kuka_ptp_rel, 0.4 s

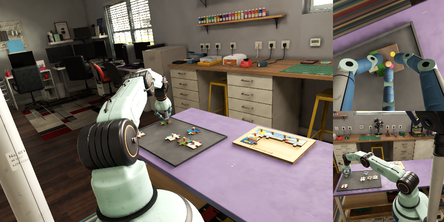R joints 54 71 34 10 52 92, 447 -637 858, 22 -25 -94, -85 -52 -6, 23, tips 0 -19 147, 17 10 147, -17 10 147. Torso joints 270. Base. Camera -530 262 1379, 69 -64 -34, -71 -69 -13

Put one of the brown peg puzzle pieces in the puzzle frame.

PTP_REL {A1 -0.04, A2 0.43, A3 -0.40, A4 -0.02, A5 -0.03, A6 0.04}
GRIP(15.7)
SET_thumb({thumb_x 0.0, thumb_y 4.8, thumb_z -0.2})
SET_index({index_x -5.4, index_y -2.9, index_z -0.2})
SET_middle({middle_x 4.3, middle_y -2.3, middle_z -0.2})
